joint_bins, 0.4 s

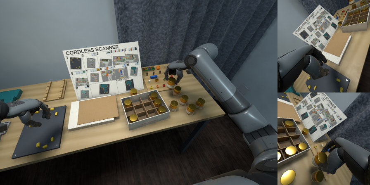R joints 18 48 -5 107 59 -77 -8, 589 -314 149, 0 -1 -100, 85 53 -1, 20, tips 15 22 123, 26 71 125, 6 45 63, -13 42 57. L joints 31 114 -50 137 82 -27 18, 466 305 164, -2 1 -100, -87 50 2, 20, tips 16 -29 123, 25 -65 125, 6 -65 125, -13 -40 67. Torso joints 658. Base. Camera 127 -18 612, 66 -15 -74, -22 -97 0

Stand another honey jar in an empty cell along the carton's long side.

150 113 96 132 139 124 105 13 128 127 128 128 128 128 128 128 128 128 129 128 128 128 128 128 128 128 128 53 128 128 128 128 128 128 128 128 128 128 128 128 128 128 128 128
